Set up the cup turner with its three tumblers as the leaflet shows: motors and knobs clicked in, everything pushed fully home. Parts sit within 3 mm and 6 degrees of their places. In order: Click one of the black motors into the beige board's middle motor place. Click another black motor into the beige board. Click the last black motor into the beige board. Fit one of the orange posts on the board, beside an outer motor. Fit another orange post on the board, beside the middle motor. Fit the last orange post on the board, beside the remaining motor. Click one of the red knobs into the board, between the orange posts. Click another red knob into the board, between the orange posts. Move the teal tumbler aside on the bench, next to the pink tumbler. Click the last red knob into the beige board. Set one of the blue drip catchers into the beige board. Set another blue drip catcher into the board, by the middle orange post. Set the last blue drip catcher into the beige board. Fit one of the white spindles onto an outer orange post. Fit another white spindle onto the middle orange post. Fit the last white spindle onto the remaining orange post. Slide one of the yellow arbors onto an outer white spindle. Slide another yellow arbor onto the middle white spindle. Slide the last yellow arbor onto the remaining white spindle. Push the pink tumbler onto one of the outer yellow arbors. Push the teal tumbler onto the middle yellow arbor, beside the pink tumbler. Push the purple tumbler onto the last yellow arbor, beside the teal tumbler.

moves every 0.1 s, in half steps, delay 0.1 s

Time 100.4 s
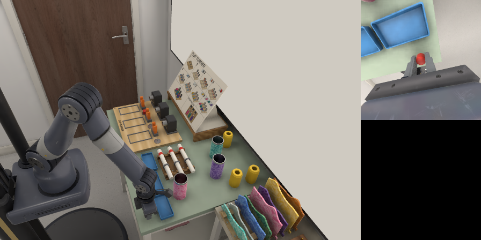C541 R478738382501600500537500407023e431609396

R492470585
R491466595
R491462601
R491464601
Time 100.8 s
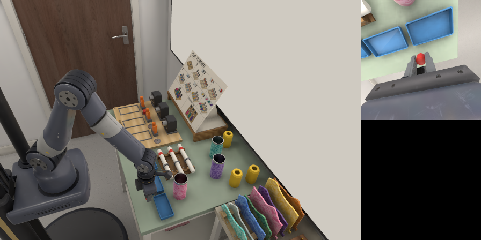C541 R477731402501600500537499407023e425604407

R491466601
R491468601
R493472602
R493476605
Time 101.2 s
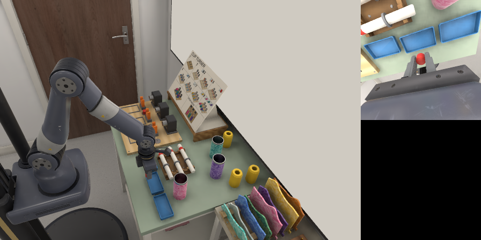C541 R475723424501600500537499407023e419602417

R493480602
R493482605
R493482605
R491484606
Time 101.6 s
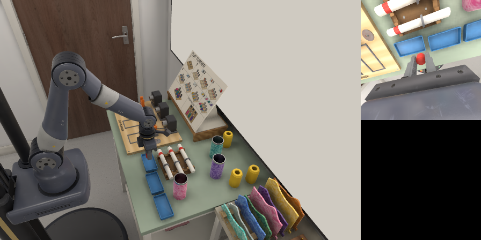C541 R474719447501600500537500407023e417602425

R491486606
R493488605500500500500
R493492605
R493496605
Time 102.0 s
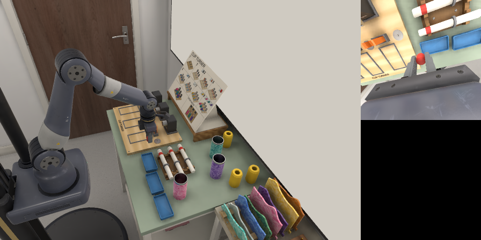C541 R472716471501600499537499407023e418605436

R493500605
R493504605
R491504606
R491504601
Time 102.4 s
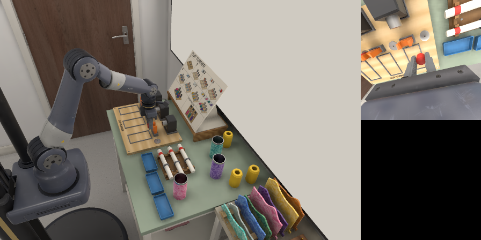C541 R470716494501600499537499407023e420611448

R493504589
R496510572
R498534547
R497560524
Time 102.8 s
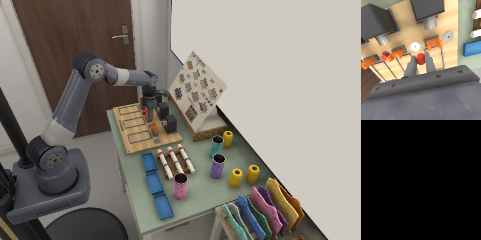C541 R469719513501600500537500407023e422619458

R499564507
R499552499
R500530497
R500512497
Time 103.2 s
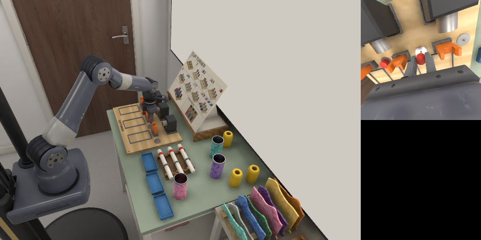C541 R469732515501600500537500407023e425624462

hold
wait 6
R498498496
hold
hold
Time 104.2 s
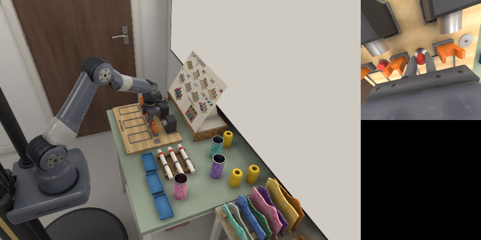C541 R469732515501600500537500407023e425624462

R500498497
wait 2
R500502497
R499504499
R499506499
R499508499
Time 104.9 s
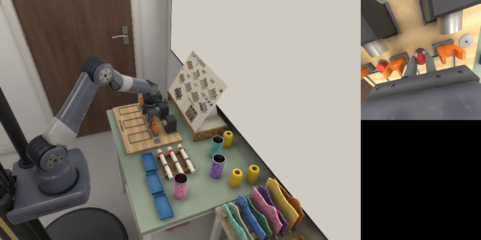C541 R469733515501600500537500407023e426625463

R499512499
R497512497
R498510496
R500508497
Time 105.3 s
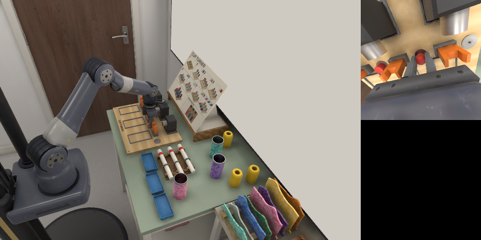C541 R469736515501600500537500407023e426626463

hold
hold
hold
R500500497
hold
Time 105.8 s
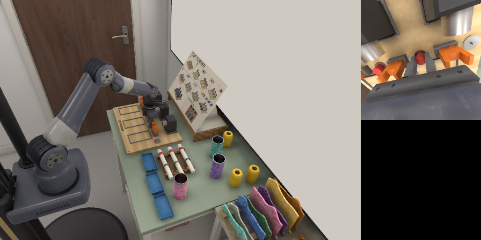C541 R469737515501600500537500407023e427626464

R500504497
R499506499
R499512499
R500516497
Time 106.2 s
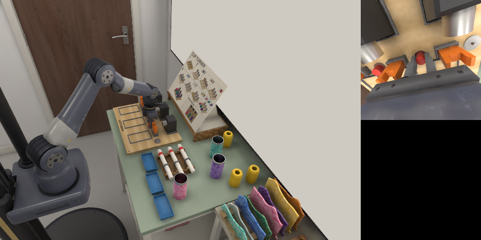C541 R469738515501600500537500407023e427627464

R500520497
R500522497
hold
R500522497500500500500
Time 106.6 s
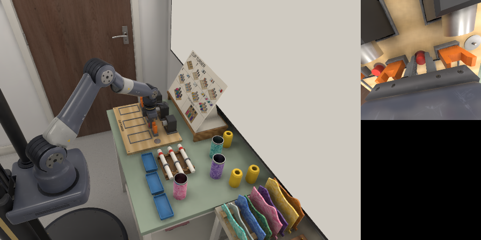C541 R469738515501600501537500407023e427627464

hold
hold
R500506497
R498492496
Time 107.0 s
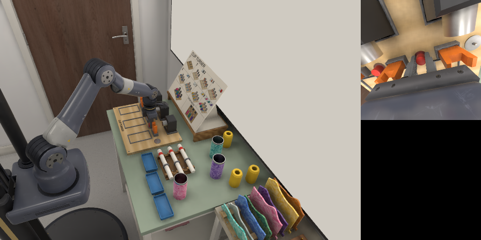C541 R469739515501600501537500407023e427627464

R498490496
hold
hold
R500490497500500500516
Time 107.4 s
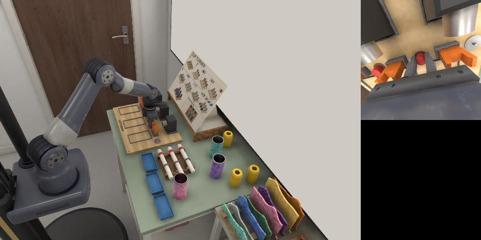C541 R469739515501600501537500407023e427627464

hold
hold
hold
R499494499
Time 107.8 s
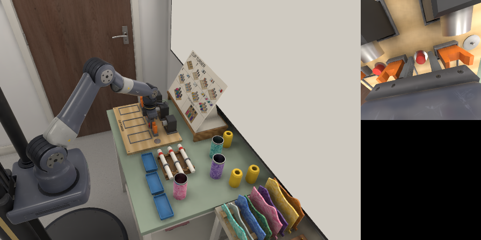C541 R469737515501600501537500407039e427626464

R497482497
R498460496
R500436497
R504420496497498500500
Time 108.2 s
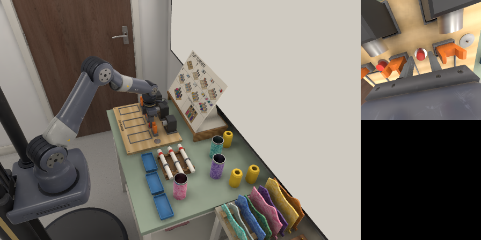C541 R469729515501600501537500407039e424622461

R510416490494492500500
R522428482489484500500
R539446473480476501500
R552460464475466501500
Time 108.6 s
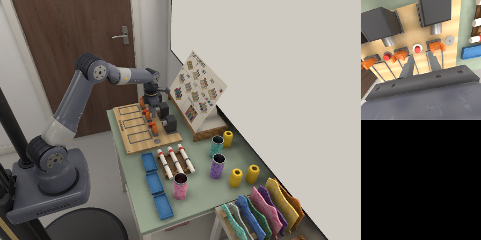C541 R474714511501600492548492412039e424620458

R559470457470460500500
R565472454467458500500
R568472454466456501500
R568474456467456500500
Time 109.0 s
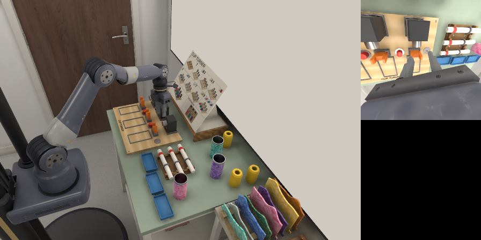C541 R488707502507595470572474436039e429626461

R568476456466456498500
R569478455466456498500
R568482456467458500500
R569484455466456498500
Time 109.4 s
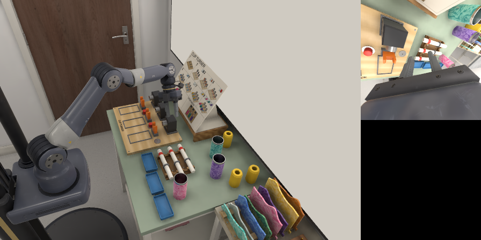C541 R503703493520585451588462471039e434632463

R571488456466456498500
R571488459466456498500
R569490461467456500500
R571492459467456500500
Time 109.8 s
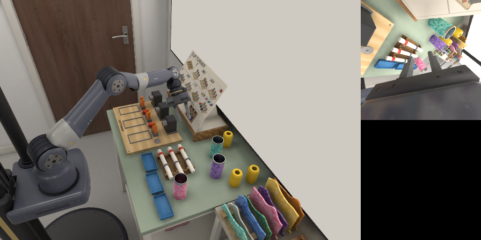C541 R519700484538571440591460511039e438636463

R571492462467456500500
R569496463467456500500
R569502463469456498500
R571506465467454500500
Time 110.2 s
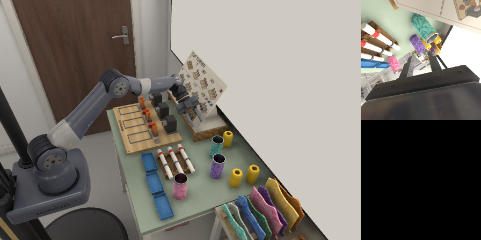C541 R534700476558556440581468549039e441637460

R571508465467454500500
R569510466467454500500
R569512466469454498500
R564512469472458498500
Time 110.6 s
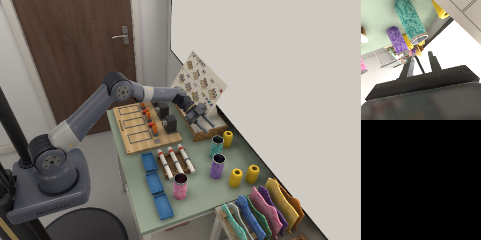C541 R550702469576541450560485579039e445637455

R554512474475462501500
R540514483480472501500
R525518488487482499500
R512518492494490500500
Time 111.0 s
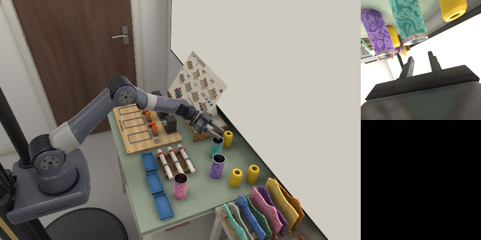C541 R560705465586534461542499591039e449639450

R504512496
R500510497500498500500
hold
hold
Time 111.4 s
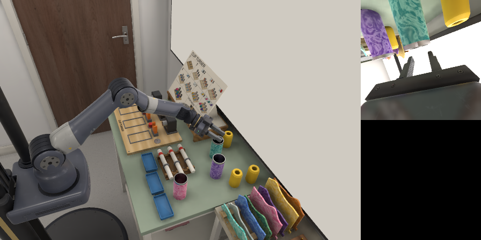C541 R561707464586534463540500592039e450640450

R499500499
hold
hold
hold
R499498499501500499540
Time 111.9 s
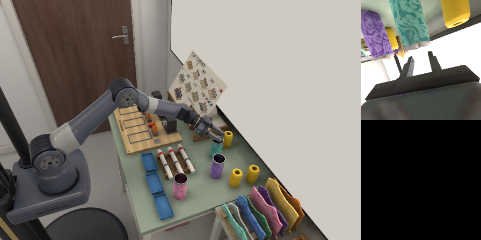C541 R561707464586534463540500592039e450640450

R499498499501500499540
R499498499500500500540
R497498497500500500534
hold
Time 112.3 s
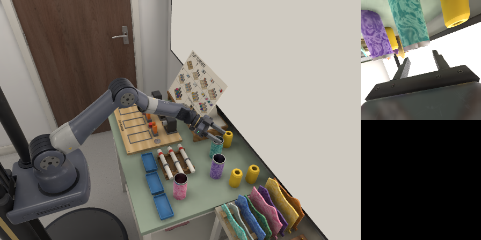C541 R561707464586534463540499592070e450640450

R499498499
hold
hold
R499500499
R500504500
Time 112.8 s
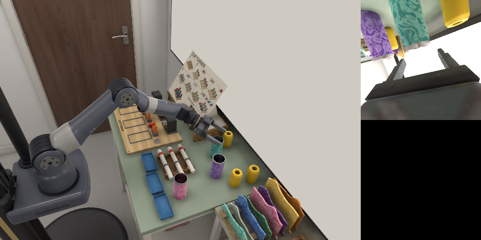C541 R561707465587534463540499592086e450640450

R499512501
R499520501501500499500
R500530500
R500544500
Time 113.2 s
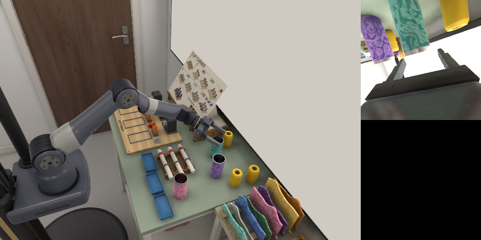C541 R561711465587534463540499592086e452643451

R499552499
R499552499
R499542499
R499528499
